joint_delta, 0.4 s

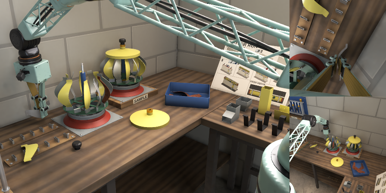R joints -8 68 54 -5 57 83, 1072 115 831, 3 -7 -100, 95 30 0, 3. Torso joints 149. Base. Camera -43 624 1371, 64 -67 -38, -73 -69 -1

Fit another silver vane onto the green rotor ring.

R473433642495434363497 B500500500
